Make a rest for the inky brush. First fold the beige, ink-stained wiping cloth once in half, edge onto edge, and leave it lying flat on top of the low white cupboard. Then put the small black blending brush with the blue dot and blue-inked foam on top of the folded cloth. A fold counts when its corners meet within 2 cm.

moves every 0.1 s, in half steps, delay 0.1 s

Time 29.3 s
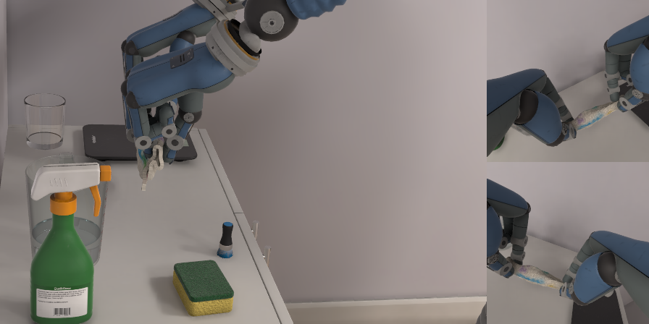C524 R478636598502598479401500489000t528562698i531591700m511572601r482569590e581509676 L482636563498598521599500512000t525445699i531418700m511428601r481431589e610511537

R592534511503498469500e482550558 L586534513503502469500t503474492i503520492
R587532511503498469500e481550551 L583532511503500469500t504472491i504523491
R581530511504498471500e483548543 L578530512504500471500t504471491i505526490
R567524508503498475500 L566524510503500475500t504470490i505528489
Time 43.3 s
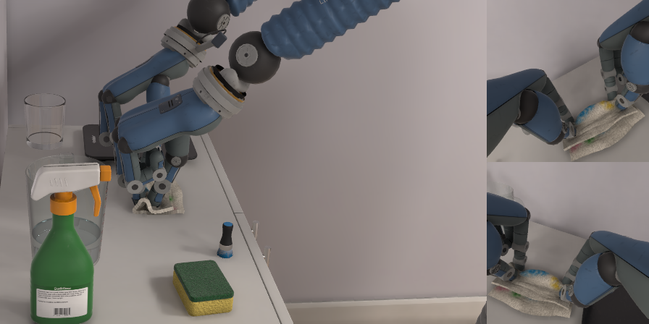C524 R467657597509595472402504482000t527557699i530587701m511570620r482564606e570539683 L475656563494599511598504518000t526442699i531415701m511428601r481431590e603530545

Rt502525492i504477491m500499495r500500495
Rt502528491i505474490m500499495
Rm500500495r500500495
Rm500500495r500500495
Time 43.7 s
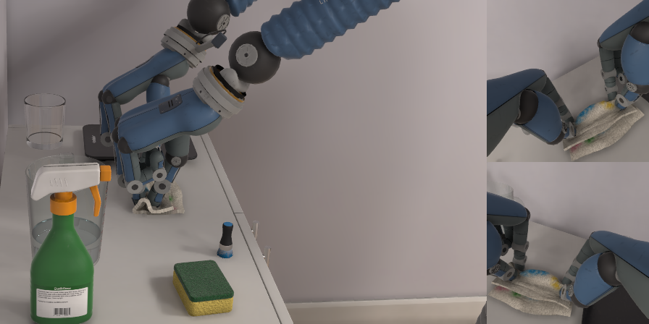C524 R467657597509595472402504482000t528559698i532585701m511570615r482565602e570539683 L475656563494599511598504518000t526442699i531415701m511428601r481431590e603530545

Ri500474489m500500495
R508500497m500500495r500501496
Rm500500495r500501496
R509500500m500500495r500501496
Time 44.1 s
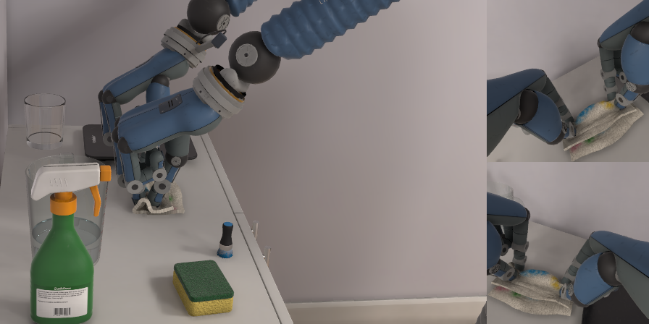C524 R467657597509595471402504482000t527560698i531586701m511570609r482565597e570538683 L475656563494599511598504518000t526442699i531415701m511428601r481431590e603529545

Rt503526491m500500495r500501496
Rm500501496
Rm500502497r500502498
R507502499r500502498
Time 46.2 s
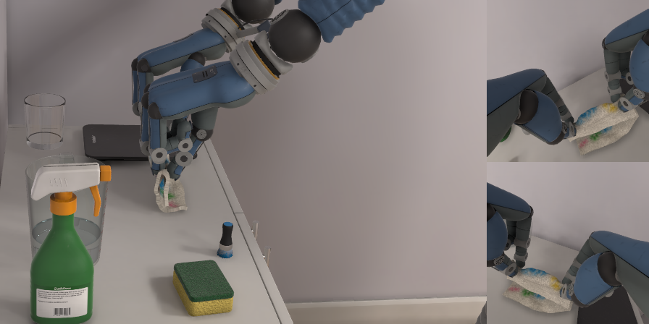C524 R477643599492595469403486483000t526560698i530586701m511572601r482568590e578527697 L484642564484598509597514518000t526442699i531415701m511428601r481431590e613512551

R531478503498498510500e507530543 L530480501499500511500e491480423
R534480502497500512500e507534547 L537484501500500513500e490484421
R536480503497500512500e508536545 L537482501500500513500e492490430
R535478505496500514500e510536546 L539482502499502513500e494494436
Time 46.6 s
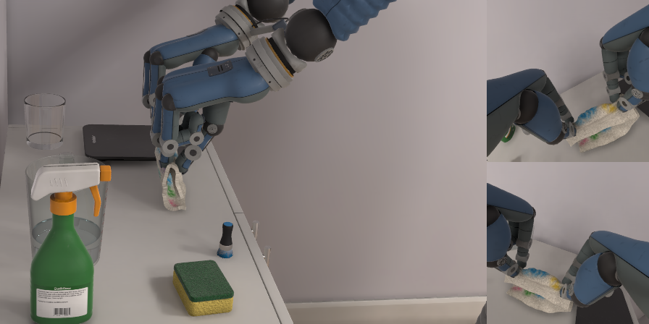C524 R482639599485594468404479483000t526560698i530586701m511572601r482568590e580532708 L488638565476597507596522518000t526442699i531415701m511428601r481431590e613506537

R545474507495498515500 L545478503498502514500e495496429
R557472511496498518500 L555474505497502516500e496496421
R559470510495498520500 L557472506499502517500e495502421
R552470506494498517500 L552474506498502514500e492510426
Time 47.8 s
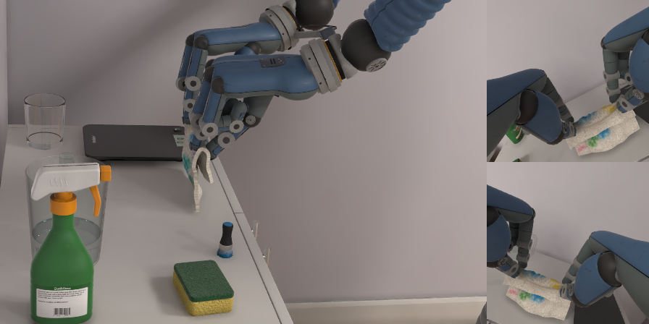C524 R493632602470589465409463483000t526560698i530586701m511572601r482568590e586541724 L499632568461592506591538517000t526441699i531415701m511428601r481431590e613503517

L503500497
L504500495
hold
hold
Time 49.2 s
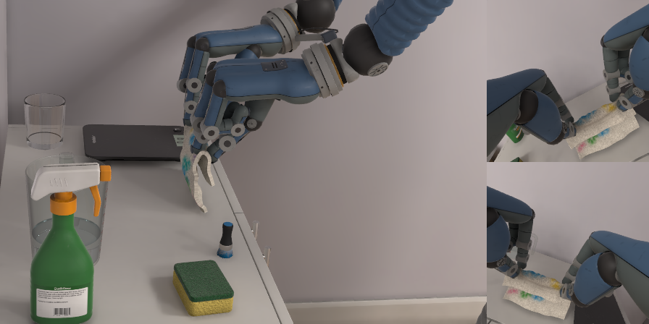C524 R494633602469588465409461483000t526560698i530586701m511572601r482568590e586543724 L500633567460592505591539517000t526441699i531415701m511428601r481431590e612505517

R505512498e509626537 L507512499499500506500
R504508495498500505500e509624528 L506510501
R505508494498498505500e511614520 L504508500500500504500e490518502
R504508495498498505500e513610515 L503508497e486522502
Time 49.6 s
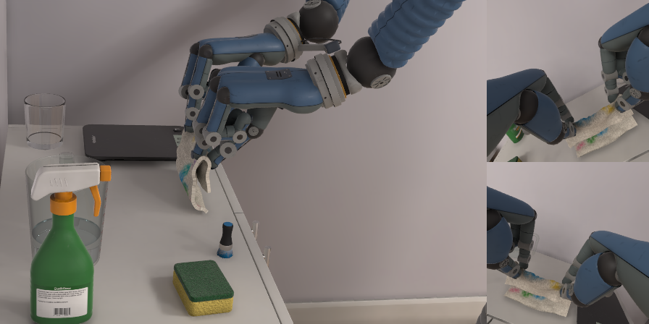C524 R495636600466587464411458483000t526560698i530586701m511572601r482568590e588565730 L500636568456590504589543516000t526441699i531415701m511428601r481431590e611508517

R501506503498500505500e518606515 L503506497e484520501
R500504509498502505500e521602512 L503506497498500504500
R503504499498500505500e521610503 L504506500
R506504487498498505500e520618494 L504508500498500504500
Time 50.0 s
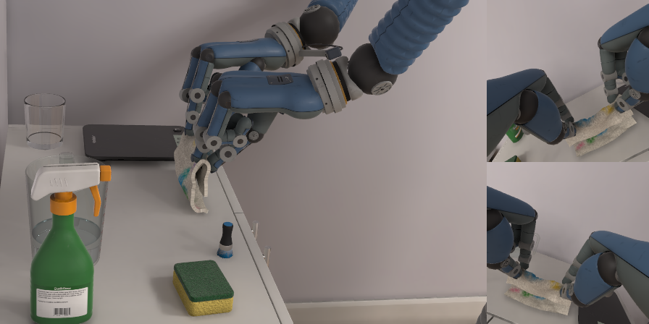C524 R495638601465586464411457483000t526560698i530586701m511572601r482568590e590577732 L500637567455589504588544516000t526441699i531415701m511428601r481431590e609509517

R507504485498498505500e524624487 L504506500
R503506497498500505500e532624488 L503506497500500504500
R499508513499502506500e540624490 L503506499
R499508506498502508500e543632478 L504508500500500504500
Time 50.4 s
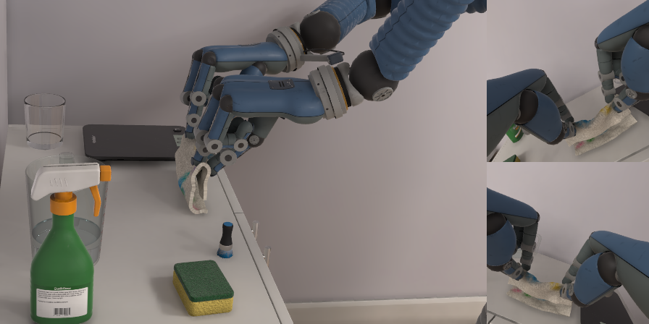C524 R495639599464585463412455483000t526560698i530586701m511572601r482568590e594596732 L500639567453588503587546516000t526441699i531415701m511428601r481431590e608511517

R501506498e545640464 L504508500
R502508501e553648452 L504508500500500504500
R501510507498502505500i505472489e555640446 L503508499
R502510505e554622445 L503510499498500504500
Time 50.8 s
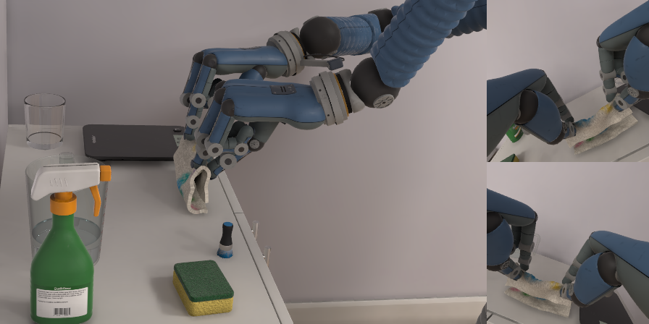C524 R495640600461584463413453483000t526560698i530586701m511572601r482568590e601617727 L501641568451587504586548516000t526441699i531415701m511428601r481431590e607513517

R503510503e546604442 L503508499498500504500
R502508501500502504500e539588443 L503508499498500504500
R502506501e525560459
hold
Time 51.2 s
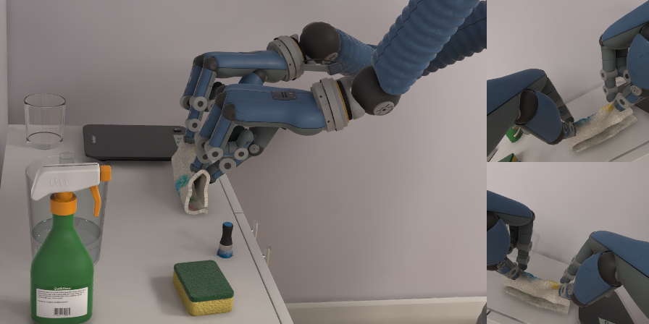C524 R495642602460583462414452484000t529560698i535586701m511572601r482568590e610635720 L501643568450586503586549516000t526441699i531415701m511428601r481431590e606515518

R503496499
hold
R503496497
hold
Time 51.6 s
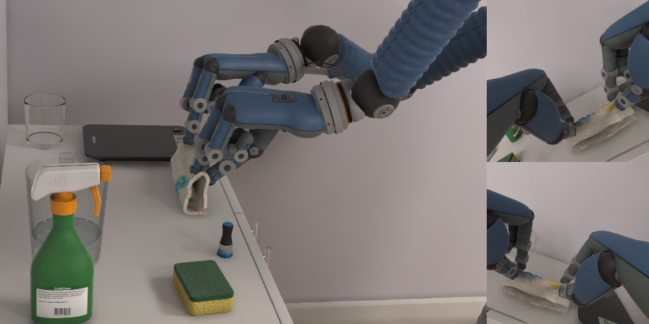C524 R495643602459583462414451484000t529560698i535586701m511572601r482568590e612639717 L501643568449586503585550515000t526441699i531415701m511428601r481431590e606516518

hold
hold
R502496496
hold
hold
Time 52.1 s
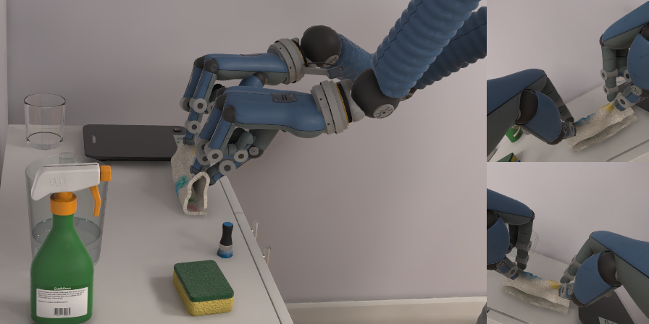C524 R495643602459583462414451484000t529560698i535586701m511572601r482568590e612639717 L501643568449586503585550516000t526441699i531415701m511428601r481431590e606516518

hold
R497508497502500492500e479480502 L493504497502500490500
R491522496503500484500e461458504 L485512495505500480500
R483524494505500474500e440434506 L475514493507500470500
R477520496506500468500e429420501 L476512491506500468500
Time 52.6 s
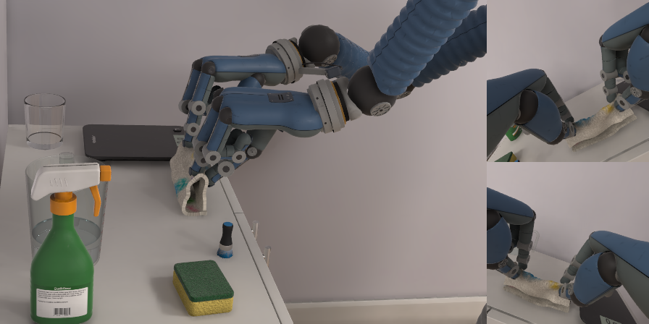C524 R494645601462585463413454484000t529560698i535586701m511572601r482568590e609637717 L499644567453588503588546516000t526441699i531415701m511428601r481431590e606516518

R475510497507500466500e424414494 L474506490507500466500
R475506497507500466500e425414486 L475506493506500468500
R476506495506500468500e432422480 L474504495507500470500
R477506496506500472500e440432477 L478506494505500474500e496510551
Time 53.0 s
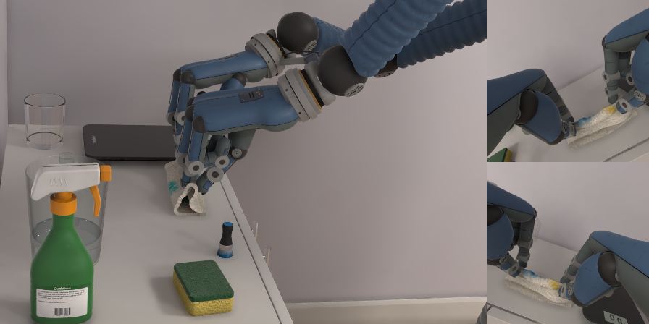C524 R491649601479592466406472483000t529560698i535586701m511572601r482568590e598623717 L496648566473596507595526518000t526442699i531415701m511428601r481431590e607513520

R479506497505500474500e448440474 L480504495506500478500e491522538
R482504496505500476500e453446472 L482504496505500480500e484532515
R485502495504500477500e459450470 L481504498504500482500e475548482
R485504495506500478500e460456466 L482510496504500482500
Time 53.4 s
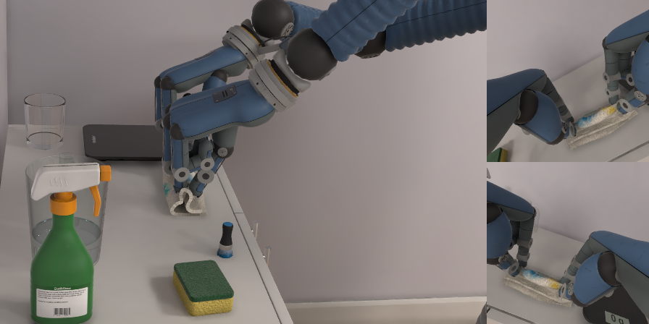C524 R487651600495595469402489482000t529560698i535585701m511572601r482568590e589612714 L492650566488599510598510518000t526442699i531416701m511428601r481431590e607514525

R483512494506500478500 L482518496505500480500
R483514494505500480500 L485522495505500480500
R488510497 L492516494
R495500498501502494500
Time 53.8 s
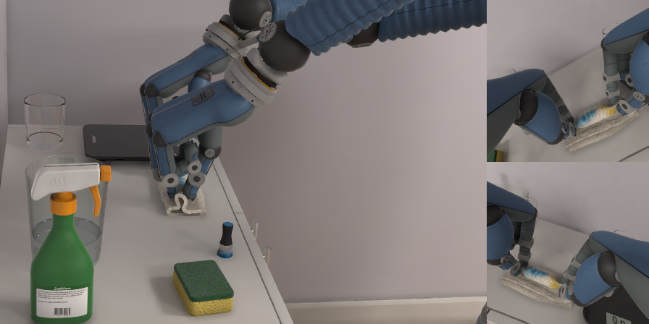C524 R485654600508595472402503481000t529560698i535585701m511572601r482568590e583606709 L489653566501599512598497518000t526442699i531416701m511428601r481431590e602523517

L504498500502502501500
hold
R503496499501500503500
hold
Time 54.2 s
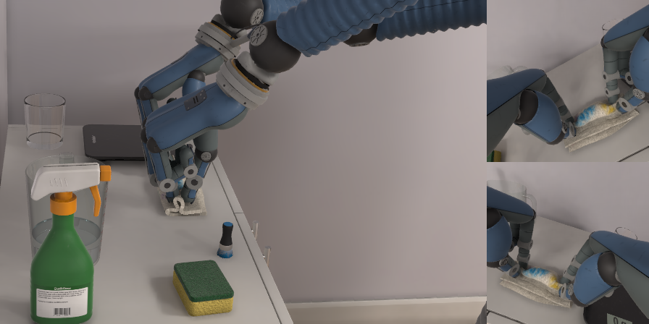C524 R484654600511595472402506482000t529559699i535585701m511572601r482568590e582605707 L489654565503599513598494518000t526442699i531416701m511428601r481431590e602526515

hold
hold
hold
R504496502 L504494500
hold
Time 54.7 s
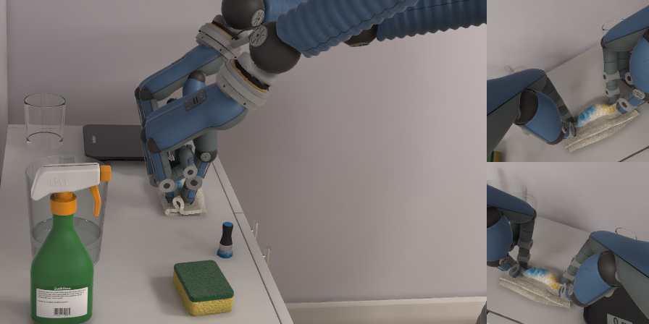C524 R484654600510595472402505482000t529559699i535585701m511572601r482568590e582605707 L489654565503599513598495518000t526442699i531416701m511428601r481431590e601526515

hold
L504496500
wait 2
R503494499t500524491i500476490m500500501r500500501 Lt502473490i504525490m500500501
Rt499511495i498490495m500499506r500498506 Lt501487495i501509496m500502506r501502505
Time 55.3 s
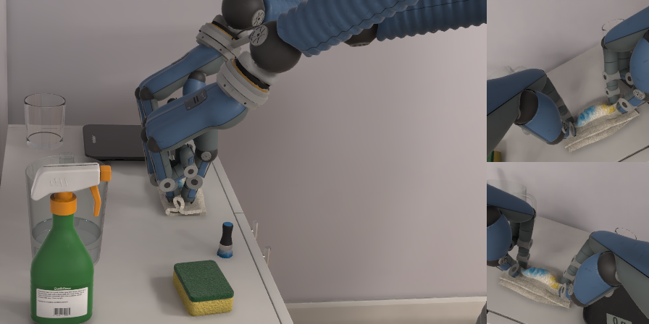C524 R484655600510595472402505482000t529559698i535585701m511572601r482568590e582605708 L489654566503599513598495518000t526442699i530416701m511428601r481431590e602526515

Rt498493499i496512499m500498514r500495511 L503494499t500506498i498487500m500501509r500501510
Rt498484500i496514499m499501512r500498509 Lt500516499i498486498m500503513r501504514
Rt499481500i494522499m499501510r500499509 Lt500518500i497477499m500503509r500501509
R503492499t500486501m500500507r500500507 L504492500i498483500m500502507r500502507
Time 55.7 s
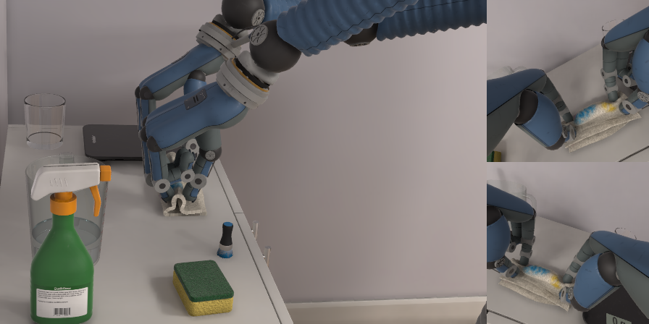C524 R484654600511595472402506482013t526546698i530599700m510572615r482565601e582605708 L489654566503599513598494518012t526454698i529401699m511431615r482434603e602526515

R503476499t500496500i498509500m500500503 L504476500t500504501i499491501m500500504
R503454499m500499502e489488486 L505454498
R504426502i500499501e484476486 L508424493i500502500m500498502
R507406508m500499501 L515406481t500499500m500498502
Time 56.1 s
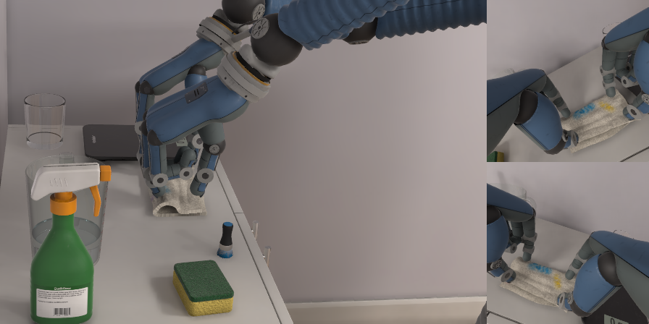C524 R484650600510595472402505482021t526542698i528608700m511571619r482564606e581604708 L489650565503599513598495518021t526458698i528392700m511431618r481435606e602524514

R514402531e491438524 L532412455496508500500
R524408557 L549432428491518500500
R529424575 L562460407489524499500e531468409
R533438581 L567480397487526499500e532478402
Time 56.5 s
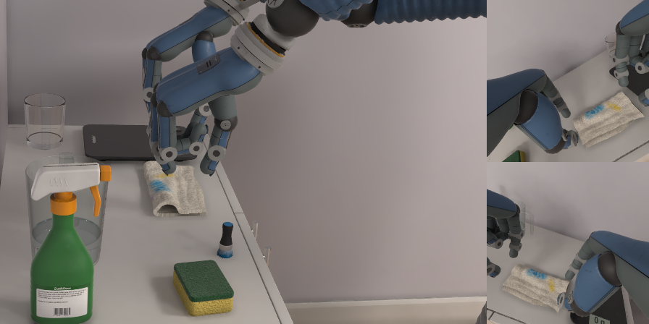C524 R486635606509596472402505482020t526542698i528607700m511570620r482564606e581595712 L494637557502600509599497513020t526458698i528393700m511430620r481435606e608513508

R529452575 L567494397490522498500e530488406
R527462565 L565504400490518498500e528494416
R522470552 L558508412493514497500e522500429
R517476539e510478522 L549510426495512498500e517506439
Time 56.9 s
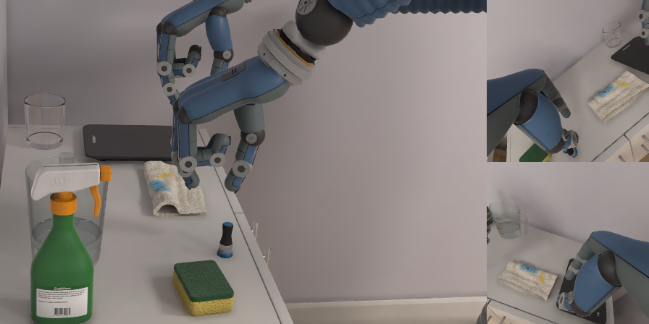C524 R491627618509595472402504482020t526542698i528607700m511570620r482564606e586590724 L504636540502600503600498500020t526458698i528393700m511430620r481435606e615505494

R512486523e502480510 L538510441495510498500e510510454
L531508457e504516462
R503494503 L521506474496504498500
R502496501501500498500
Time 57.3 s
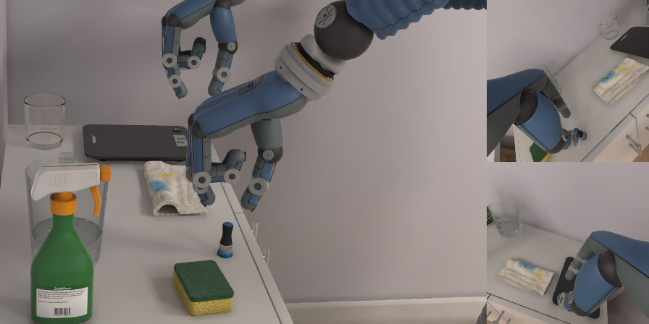C524 R493625622510595472402505482020t526542698i528607700m511570620r482564606e589587728 L510637531503600501600497495020t526458698i528393700m511430620r481435606e620503486

L506498496
hold
hold
hold
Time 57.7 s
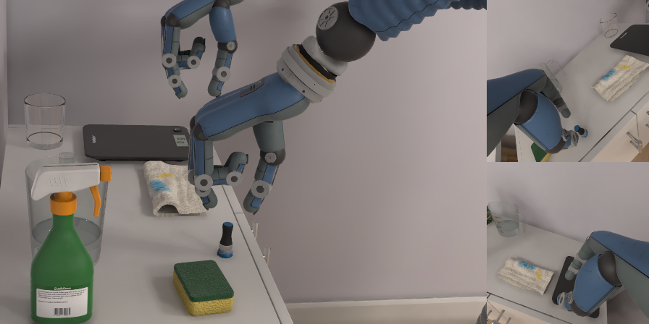C524 R493625623511595472402506482020t526542698i528607700m511570620r482564606e589587728 L511638530503600500600497494020t526458698i528393700m511430620r481435606e620503485

hold
hold
L503500497
hold
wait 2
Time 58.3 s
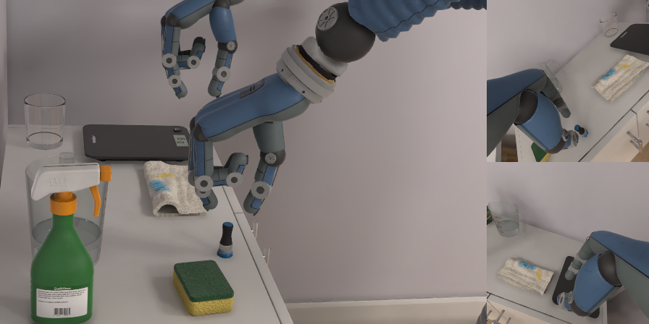C524 R493625622511595472402506482020t526542698i528607700m511570620r482564606e588587728 L511638529504600500600496494020t526458698i528393700m511430620r481435606e620503485

hold
L504516502t500497499i500502499m500500499
L504536502t501493499i501506499m500500496r500500496
L503556503t500497500i500502500m499500500r500501500
R503498499 L498562504t500496500i500503500m500500498r500500498e462544520
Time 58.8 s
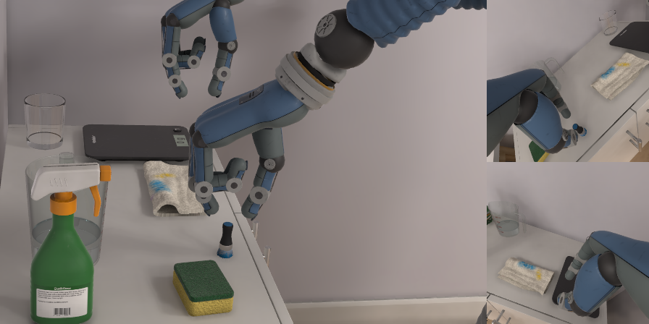C524 R493625622511595472402506482020t526542698i528607700m511570620r482564606e589587728 L511642530504600500600496494015t527454698i529396699m511430617r481435604e619504486

L499554502t500503501i499498501m500500503r500500503
L501542503t500503500
L504524500t500503500
L504510500
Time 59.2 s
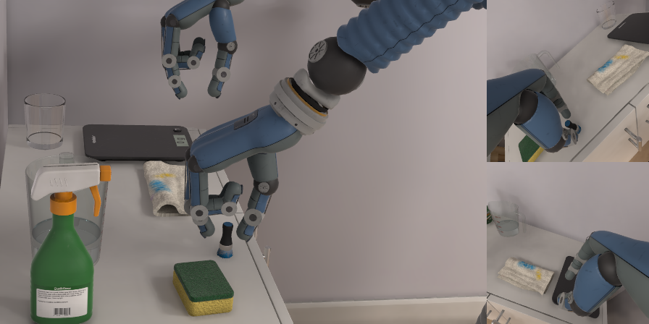C524 R493625622511595472402506482020t526542698i528607700m511570620r482564606e589587728 L510651530504600500600496494017t526455698i528395700m511430620r481435607e615509489

hold
hold
hold
Lt500494500i501506500
L504496500
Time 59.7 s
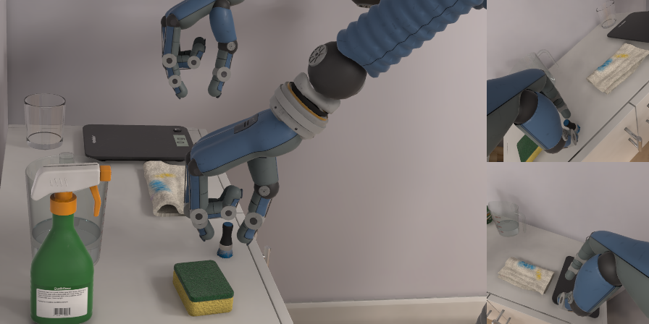C524 R493625623511595472402506482020t526542698i528607700m511570620r482564606e589587728 L510652530504600500600496494017t526456698i528395700m511430620r481435607e614509490

Li501507500
Lt500496500i501506500
Lt500496500i501506500
Lt500496500i501506500
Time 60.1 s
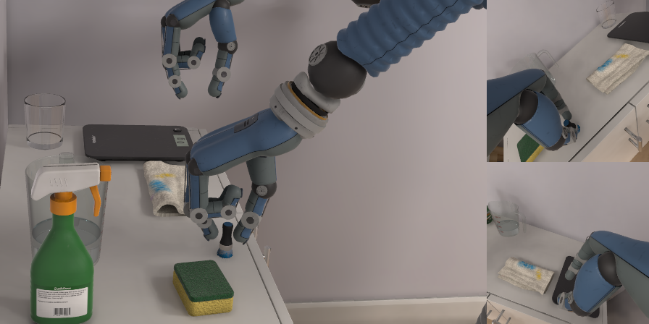C524 R493625622511595472402506482020t526542698i528607700m511570620r482564606e589587728 L510652530504600500600496494008t527450698i529402700m511430620r481435607e614509490

Lt500496500i500506500
Lt500496500i500506500
Lt500499499i500502499
Lt500496499i501504498m500500498r500500498
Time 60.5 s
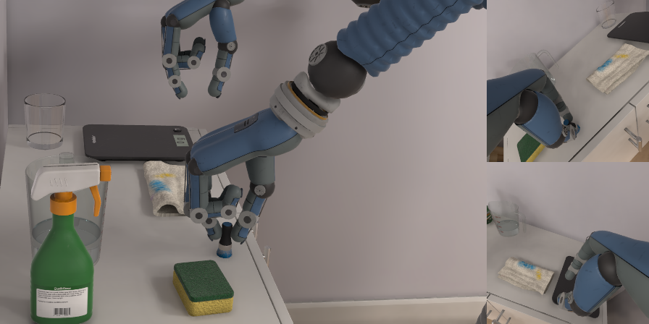C524 R493625623511595472402506482020t526542698i528607700m511570620r482564606e589587728 L510652531504600500600496494001t527446698i529408701m511430620r481435607e614509490

Lt500493498i501507497m500501495r500500495
L503494497t501491498i502509498
L503478499i501508498m500501495r500500495
L503458503i501509498m500500495r500500495
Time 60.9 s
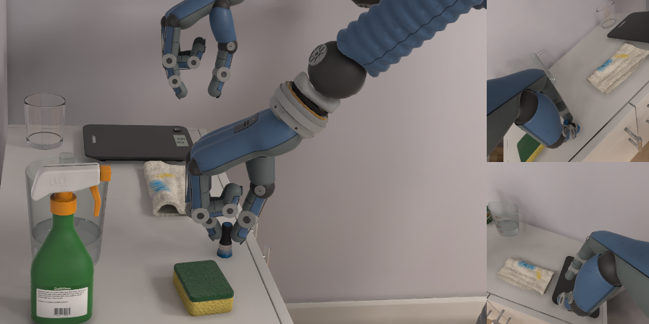C524 R493625622511595472402506482020t526542698i528607700m511570620r482564606e589587728 L510651530504600500600496494000t526445698i530409700m511431615r481435602e614509490

L494440522t501492498m500500495
L485432546m500500495r500499496
L472448575m500500495r500499496e480522524
L463472600e462540544
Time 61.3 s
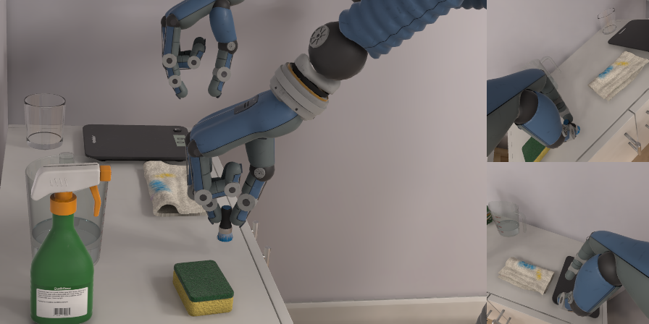C524 R493625622511595472402506482020t526542698i528607700m511570620r482564606e589587728 L509644533503600500600497495000t526445698i530410701m511430610r481435598e616506490

L457492612m500500495r500499496e452552562
L456498616e449556573
L456496616m500499496r500499497e452558577
L456496616m500498497r500498497e454560580
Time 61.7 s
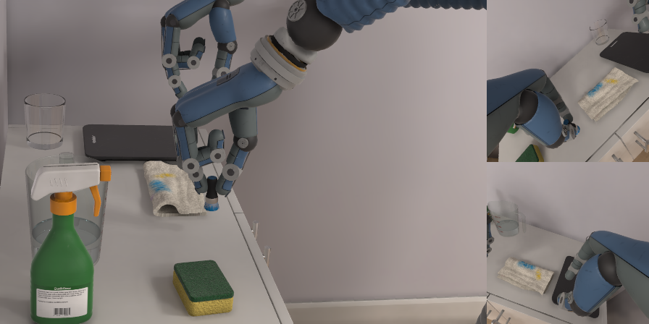C524 R493625623511595472402506482020t526542698i528607700m511570620r482564606e589587728 L502641551505600499600495494000t526445698i530410701m511430604r481433593e611510499

L456496614e456564581
L457498612e460568583
L461508599e462572577
R503496497 L467518582e468570569
